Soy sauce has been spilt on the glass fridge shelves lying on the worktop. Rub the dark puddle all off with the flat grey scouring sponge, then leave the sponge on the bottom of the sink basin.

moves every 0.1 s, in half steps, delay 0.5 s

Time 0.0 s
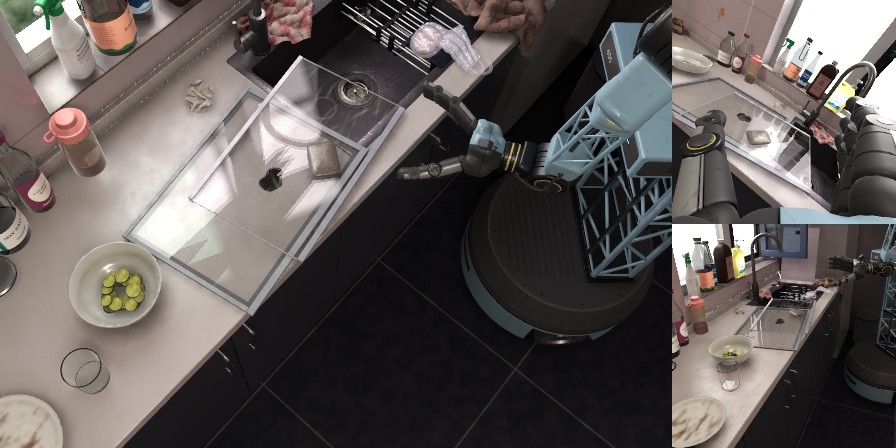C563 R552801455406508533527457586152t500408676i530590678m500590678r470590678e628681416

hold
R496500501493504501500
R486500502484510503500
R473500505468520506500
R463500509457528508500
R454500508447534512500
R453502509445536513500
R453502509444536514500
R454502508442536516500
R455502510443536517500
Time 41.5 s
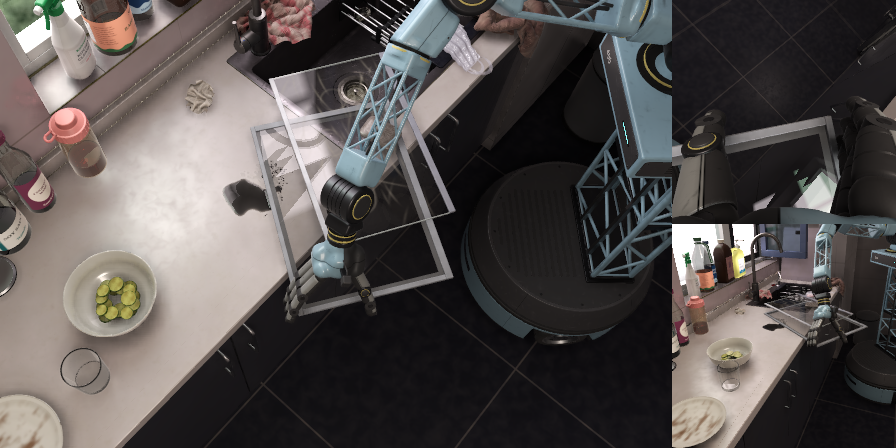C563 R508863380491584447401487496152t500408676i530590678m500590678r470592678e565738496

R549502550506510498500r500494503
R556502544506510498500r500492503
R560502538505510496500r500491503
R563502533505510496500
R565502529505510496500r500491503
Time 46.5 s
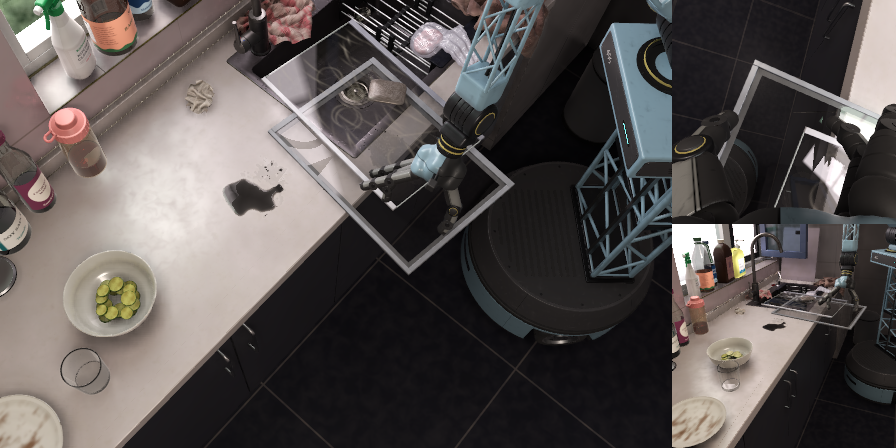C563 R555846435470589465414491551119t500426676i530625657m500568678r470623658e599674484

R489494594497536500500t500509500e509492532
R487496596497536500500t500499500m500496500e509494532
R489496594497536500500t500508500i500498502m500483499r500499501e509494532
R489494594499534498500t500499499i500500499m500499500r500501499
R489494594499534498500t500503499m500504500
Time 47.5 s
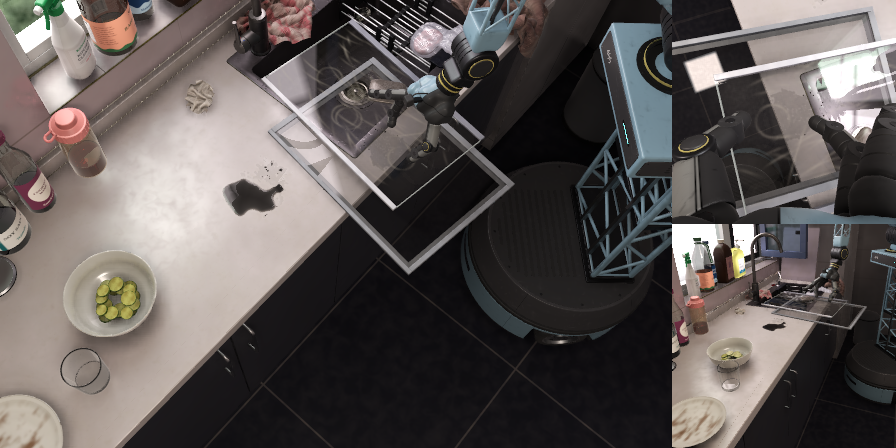C563 R549843483455588484460496591082t500442676i530622659m500547678r470623659e604669502

R488496593499534498500t500501500i500506495
R487502586498532501500e496506514
R490512577500530500500i500505496
R492526555500522500500i500503497
R495538531500512500500
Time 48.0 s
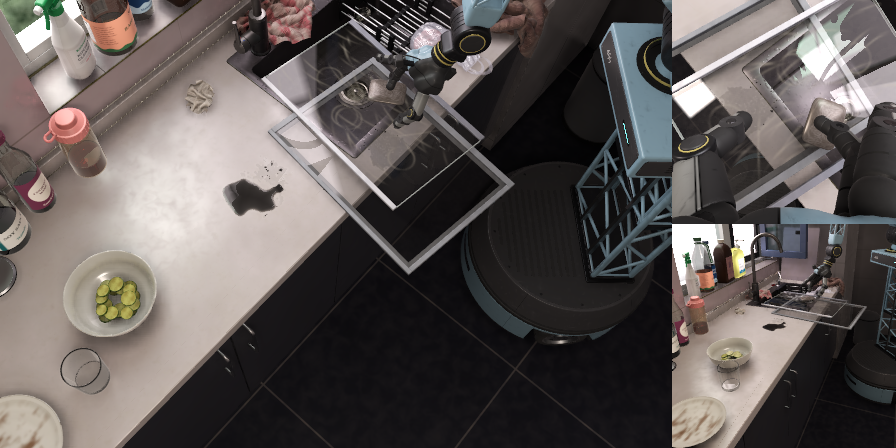C563 R546842507453588497490499599085t500444676i530618662m500553678r470622659e606668511

R499544514500506500500
R498538504
R500524500
hold
hold
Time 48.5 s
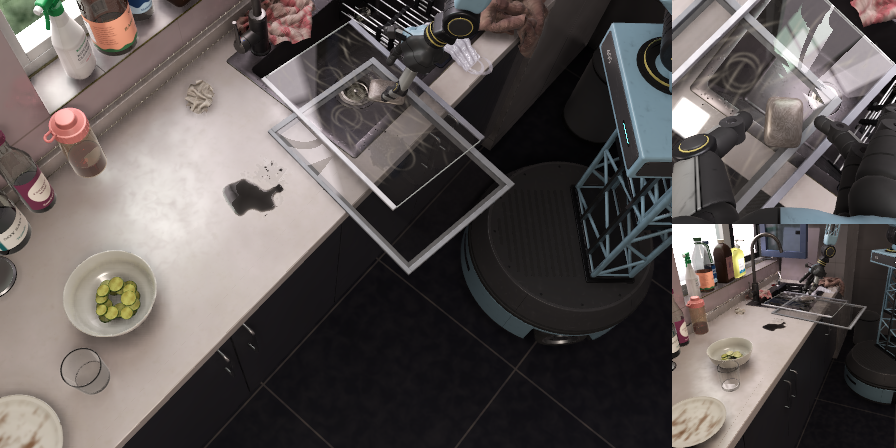C563 R543845525454588506514500599085t500444676i530624658m500553678r470622659e605670517

hold
hold
R500502497
R502506496
R503508492
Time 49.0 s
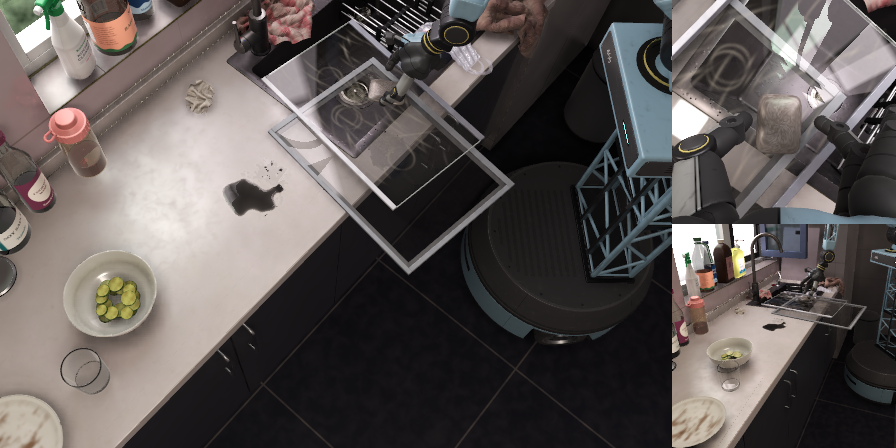C563 R543852526454588507515500599085t500444676i530625657m500553678r470622659e599677518

R505510493500498500500
R503510492
R503510495
R502510493
R502510496
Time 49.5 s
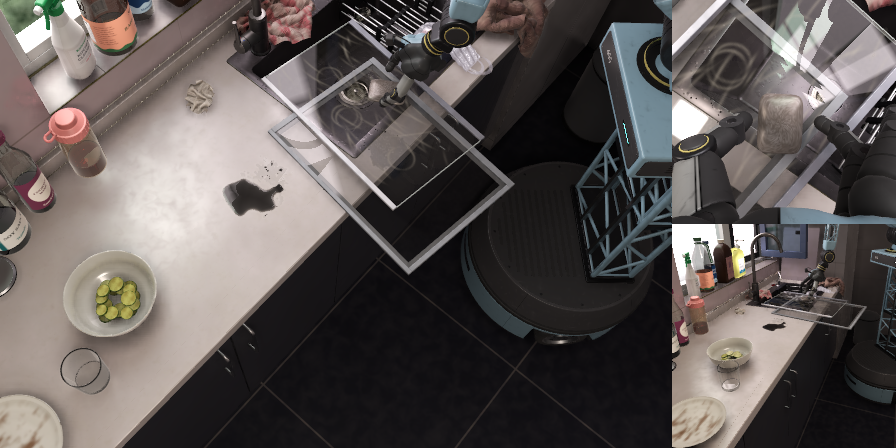C563 R543852526454588507515500599085t500444676i530625657m500553678r470622659e599677518

R502510499
R500510500
R500512500
R500512500
R500512500
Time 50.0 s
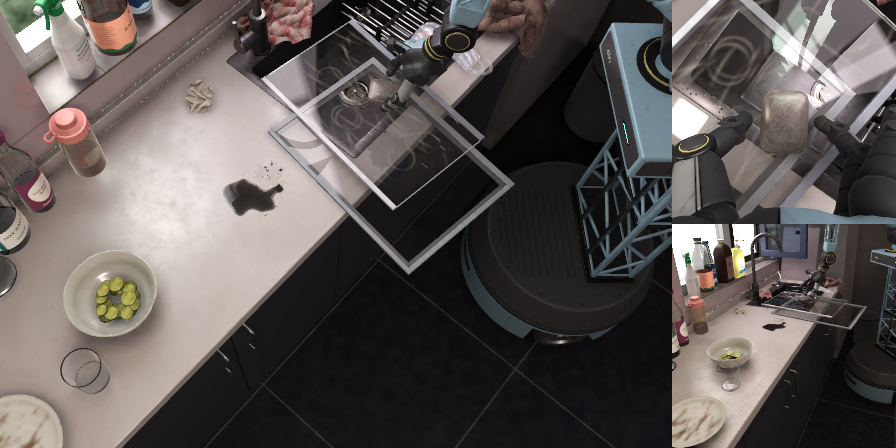C563 R544855524454588507515500599085t500444676i530625657m500553678r470622659e597679518

R500500500
hold
R500500500
hold
hold
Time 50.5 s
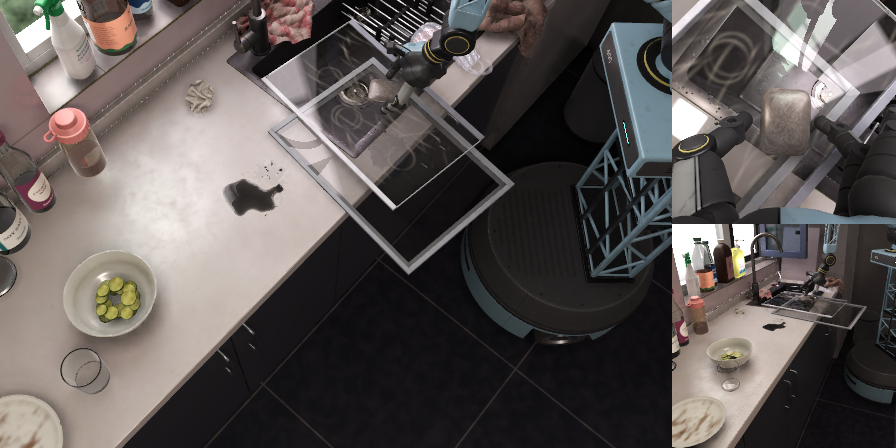C563 R544857524453588507515500599085t500444676i530625657m500553678r470622659e595681518

hold
Rt500504500m500496500r500503498
R500498500t500507500m500493500
Rt500510500m500490500
Rt500512500m500489500
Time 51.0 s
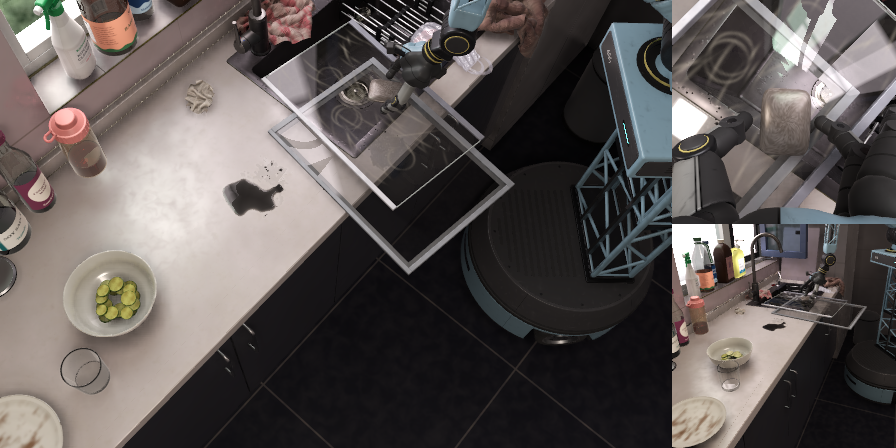C563 R544857524454588507515500599085t500445676i530625657m500553678r470622659e595681518

Rt500512500m500488500
Rt500512500m500488500
Rt500501500m500499500
Rt500504499i500496504m500495499r500496503
Rt500504499i500493506m500495499r500493506
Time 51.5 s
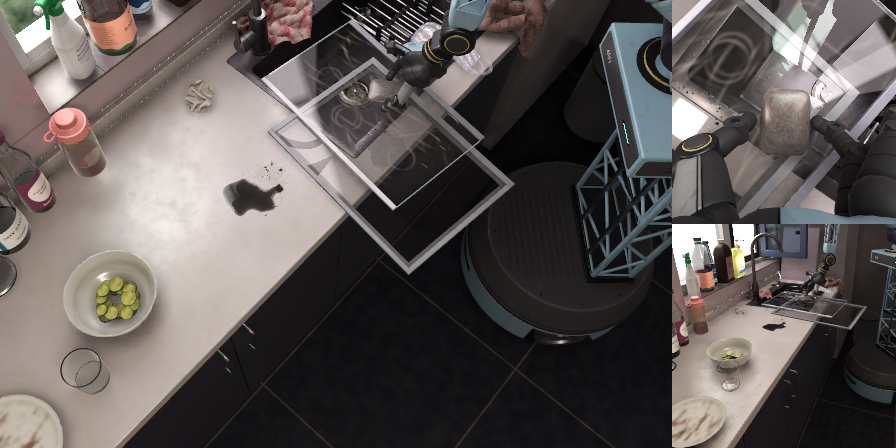C563 R544856524454588507515500599070t500452676i530625657m500546678r470624657e596681518

Ri500493506
Rr500494505
Ri500495504r500493505
Rm500496500r500493505
Rt500503500
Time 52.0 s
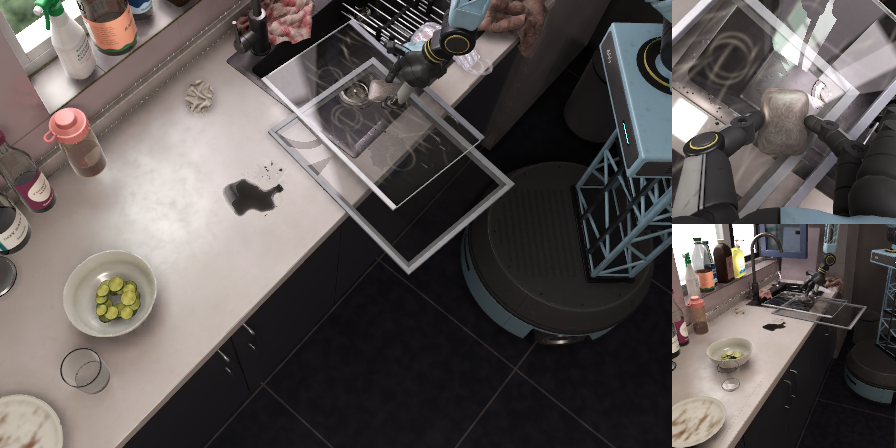C563 R544856524454588507515500599054t500460676i530623658m500537678r470622659e596681518

Ri500498501
Rt500503500m500496499
Rt500503500i500498501m500495499
R500490500i500497502
R500472500t500503499
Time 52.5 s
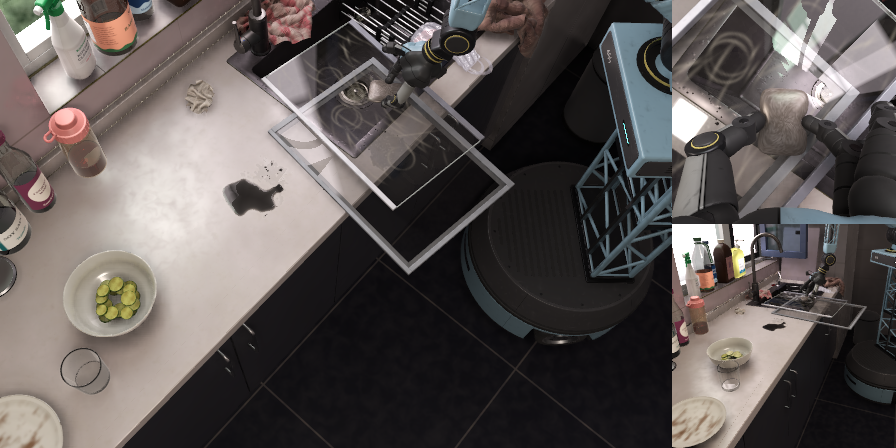C563 R544856524454588507515500599049t500462676i530615665m500535678r470612666e596681518

R489454494500496500500t500504499
R470444481500488500500m500496499
R445452463500480500500
R424476452500474500500
R411496442500468500500
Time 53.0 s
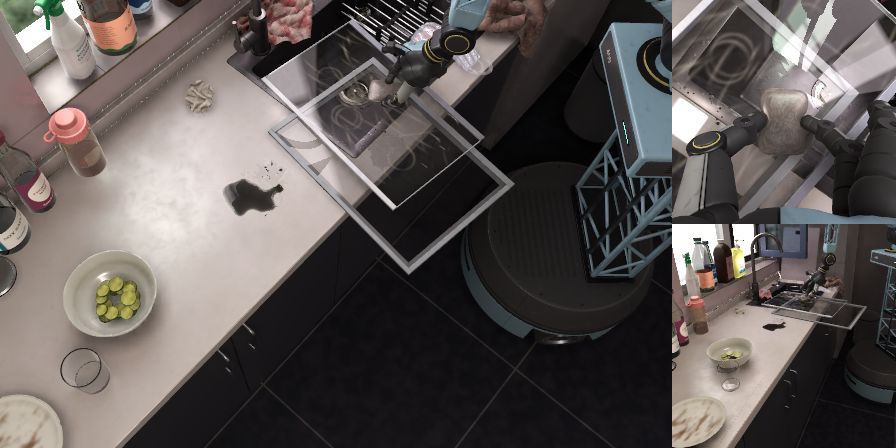C563 R544855524454588507515500599046t500463676i530612667m500533678r470611667e596680518

R408506442500468500500
R406502441500468500500m500497500
R409502441500468500500
R406502441498466501500
R409506444497466500500t500503500
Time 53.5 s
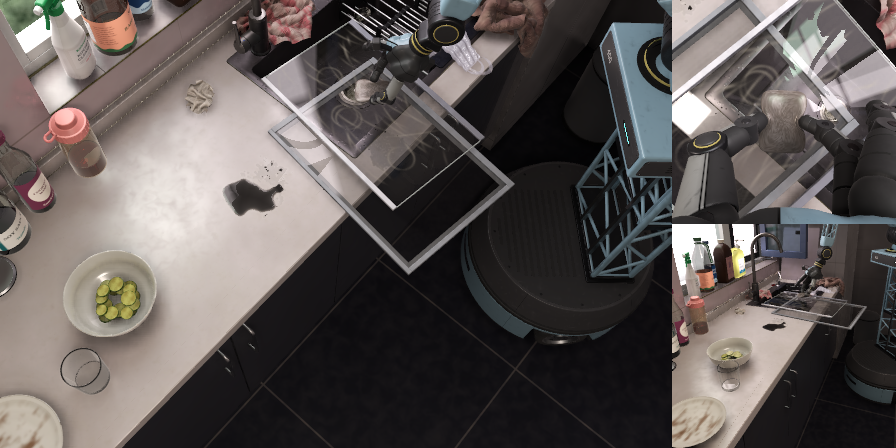C563 R532846516453588500500500600042t500465675i530610668m500531677r470611667e602674516

R409504444497468500500m500497499
R408504442498468501500
R408504439498468501500t500503500
R408504439498468501500m500497500e464580544
R408504442498468501500
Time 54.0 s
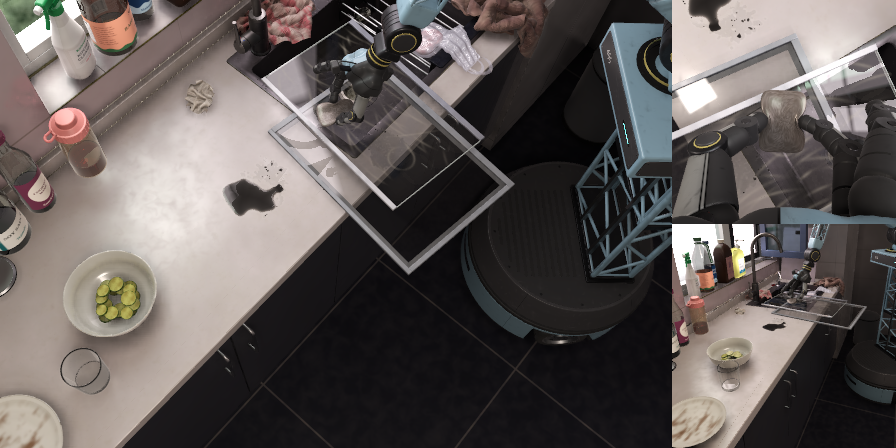C563 R509847501455589487471499596041t500466675i530610668m500530678r470611667e595682520

R408504442498468501500m500497500
R413510446498470501500i500501499
R424520452498474501500i500503498m500498500r500502499
R446534465500480503500i500504497r500504497
R472542480i500505496m500499500r500505497
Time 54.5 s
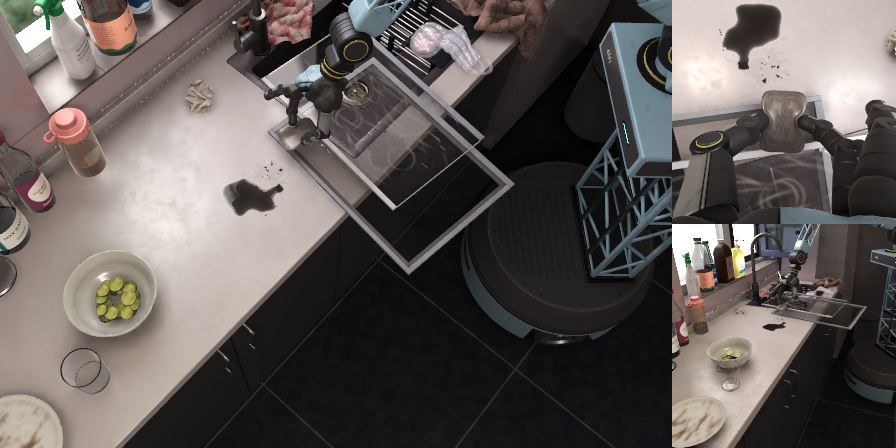C563 R486848486461589475446500584038t500468676i530610668m500529678r470611667e587698530

R491546492t500501500i500505496r500505496
R500542497498500501500i500505497r500504497
R500532500i500504497r500504496
R500516500i500502498
Ri500502498r500507494
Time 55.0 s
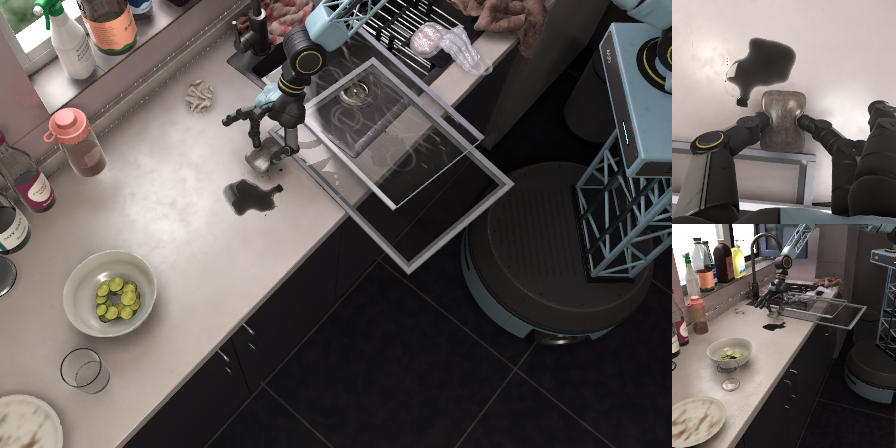C563 R467853475468589467428500570038t500468676i530613666m500529678r470614666e577721534

hold
Ri500507494
R499502498
R487502488
R473500475r500504496
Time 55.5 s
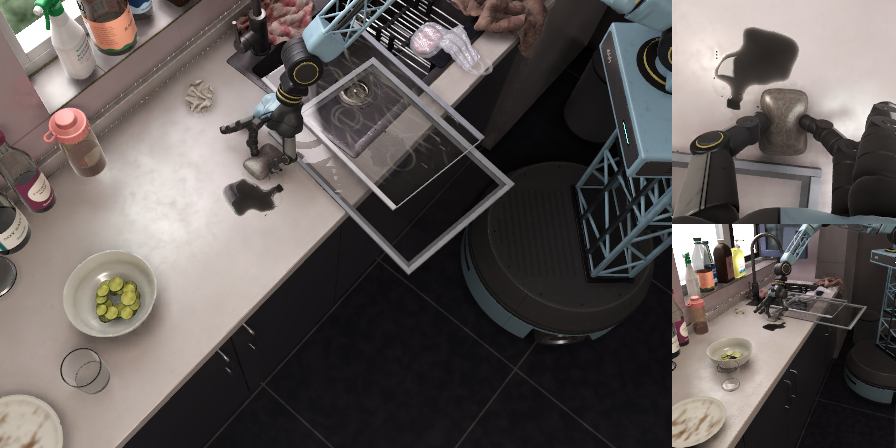C563 R467860474467588466428500570041t500467676i530616664m500531678r470616664e575729533

R461500465m500498500
R456500461
R455502460m500497499
R455502460
R456500459
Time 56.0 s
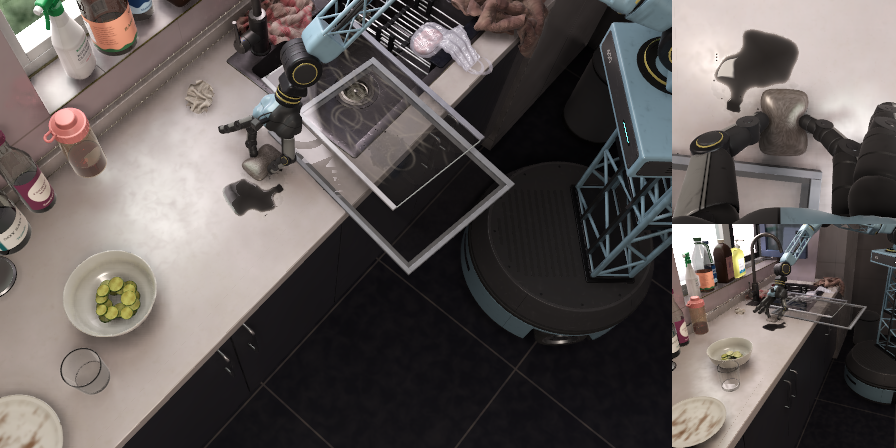C563 R465860472467588466428500570041t500467676i530620661m500531679r470619662e574729533

R458500457r500506495
R459500456
R461502455
R472500453
R489500451
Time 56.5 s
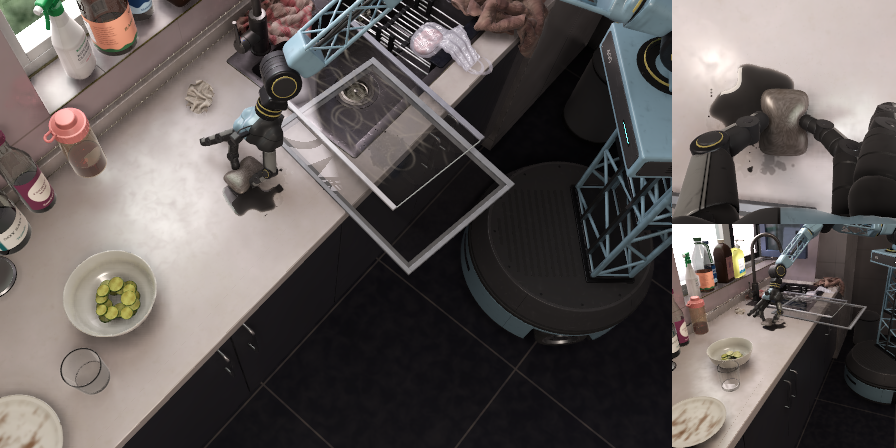C563 R454860463468588466428500570041t500467676i530620661m500532679r470618663e569737523

R512500450
R528500452
R539500456r500499500
R543500461i500502498
R549500468
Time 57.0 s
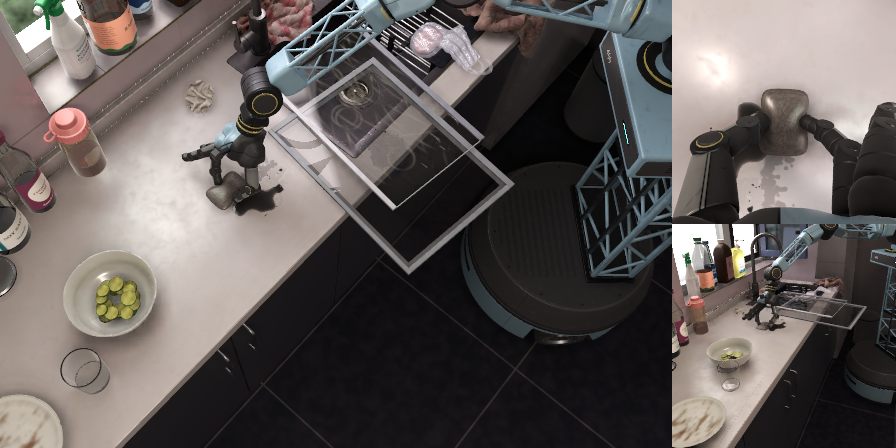C563 R446860452468588466428501570042t500467676i530620661m500532678r470623658e565746511

R555500478
R557500490r500504496
R558502497
R555502508
R552500524
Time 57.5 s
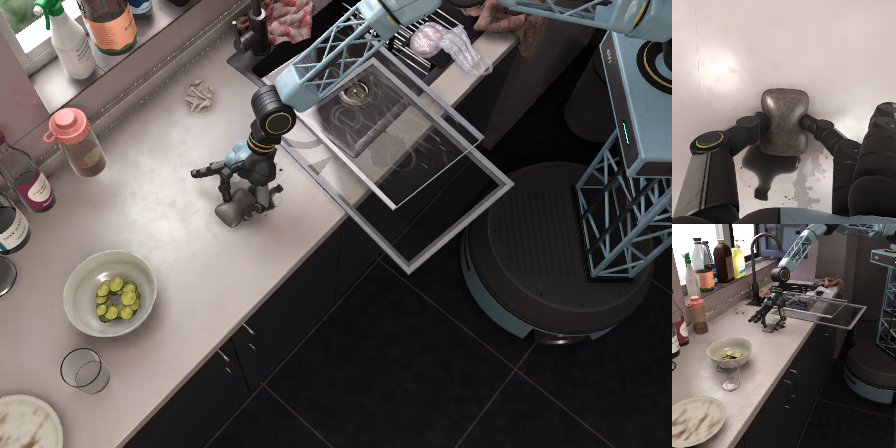C563 R453860441467588466428500570041t500467676i530619662m500532678r470619662e566739506

R544500539502500499500
R539500545
R535502546
R538502547
R535502549
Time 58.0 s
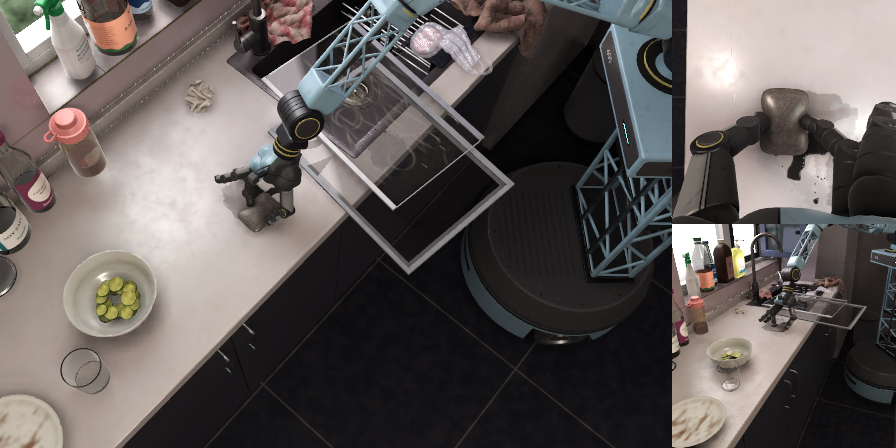C563 R468860440467588466428500570041t500467676i530618663m500532678r470617664e569727506

R532500549r500506495
R512500550
R492500552
R475502551
R465500546
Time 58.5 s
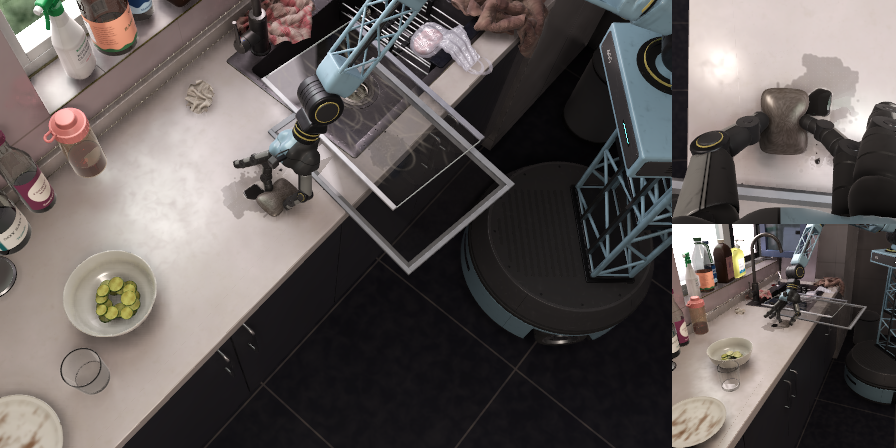C563 R478860450467588467429500570042t500467676i530618663m500532678r470617664e572719514

R457500532m500496499r500502498
R449500515m500495499
R450500491t500503499i500503497r500501499
R452500472
R454500463i500503497
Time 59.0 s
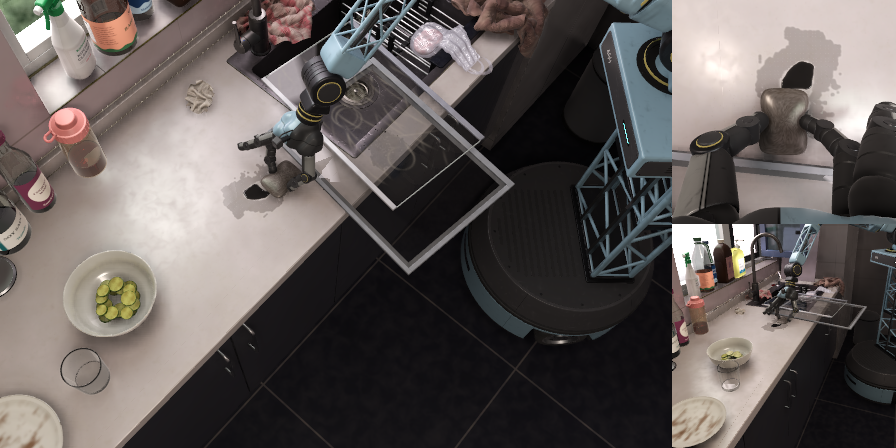C563 R477860463467588467428500570042t500467676i530618663m500532678r470620661e575718524

R456500459r500502498
R461500455t500502500m500496499
R467502452
R472500450i500506495
R482502449r500505496
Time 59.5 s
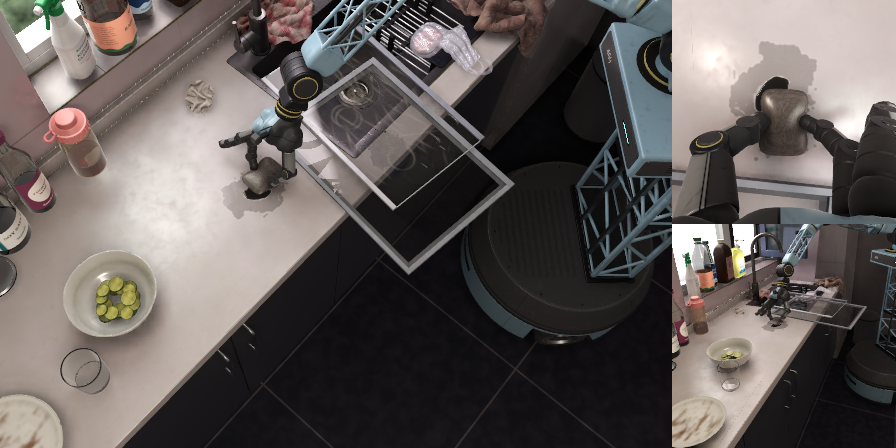C563 R466860463468589466428500570041t500467676i530616664m500531678r470619662e572727524

R510502462
R535502480i500505496m500497500
R548500506
R545500527t500501500i500504496r500501498
R531500542
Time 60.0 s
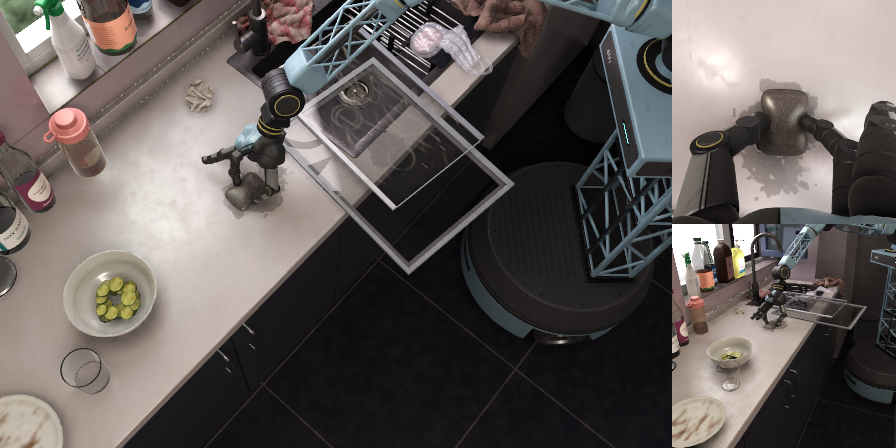C563 R457860452468589467428500570041t500467676i530616664m500531678r470617664e568733514

R523502541m500496499
R512502526r500504496
hold
Ri500506495
hold
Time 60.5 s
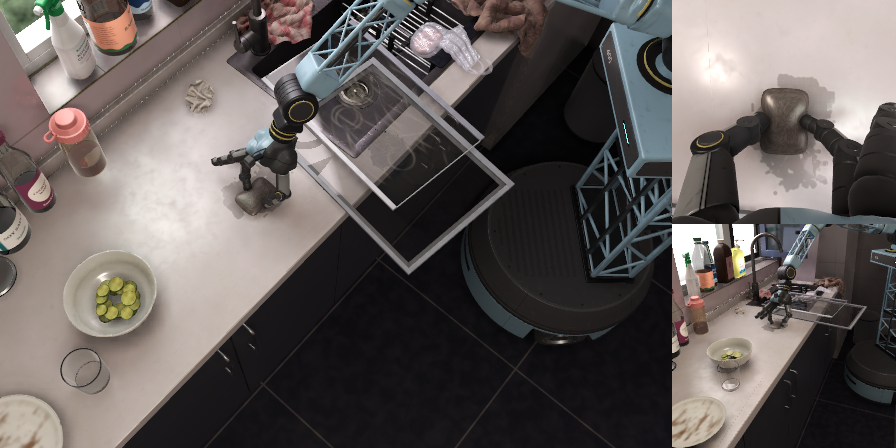C563 R465860451467588467429500570042t500467676i530620661m500532679r470620661e569728512

hold
R500482500
R504462502
R526442509498506501500
R554442517496514501500
